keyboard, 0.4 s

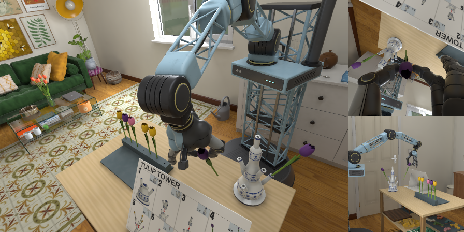R 40 422 430, 28 91 32, -93 17 33, 29, tips 0 -27 175, 30 96 176, 0 25 177, -30 96 176. Base. Camera 776, -6 54 84, 99 11 0

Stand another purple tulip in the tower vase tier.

> d57 f10 s43 i5 e6 x15
